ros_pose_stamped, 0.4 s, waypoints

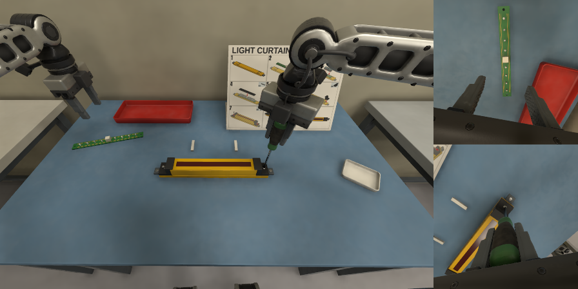R 403 -165 170, 0 0 -100, -66 -75 0, 29. L 571 379 152, 0 0 -100, 100 -5 0, 63. Base. Head -2 49. Camera 118 -3 472, 66 -3 -75, -4 -100 0
right_pose: {position: {x: 0.4035, y: -0.1653, z: 0.1705}, orientation: {x: 0.936, y: -0.352, z: 0.000, w: 0.001}}
right_gripper: {position: 0.0289}
left_pose: {position: {x: 0.5709, y: 0.3792, z: 0.1516}, orientation: {x: 0.723, y: 0.691, z: 0.001, w: 0.001}}
left_gripper: {position: 0.0633}
base: {forward: 0.0000, left: 0.0000, turn_left: 0.000}
head: {pan: -0.042, tilt: 0.850}

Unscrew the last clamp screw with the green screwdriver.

right_pose: {position: {x: 0.4045, y: -0.1671, z: 0.1685}, orientation: {x: 1.000, y: 0.006, z: 0.000, w: 0.002}}
right_gripper: {position: 0.0192}
left_pose: {position: {x: 0.5713, y: 0.3791, z: 0.1520}, orientation: {x: 0.723, y: 0.691, z: 0.001, w: 0.001}}
base: {forward: -0.0001, left: 0.0000, turn_left: 0.000}
